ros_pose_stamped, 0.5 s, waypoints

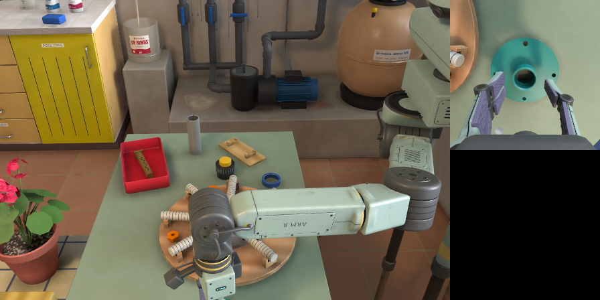R 681 433 64, 0 0 -100, -35 94 0, 67. Base. Camera 626 929 775, 5 -83 -56, -100 -4 -2
pose: {position: {x: 0.6813, y: 0.4326, z: 0.0644}, orientation: {x: 0.177, y: -0.984, z: -0.001, w: 0.001}}
gripper: {position: 0.0669}
base: {forward: 0.0000, left: 0.0000, turn_left: 0.000}

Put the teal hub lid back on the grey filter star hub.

pose: {position: {x: 0.6810, y: 0.4324, z: 0.0329}, orientation: {x: 0.177, y: -0.984, z: -0.001, w: 0.000}}
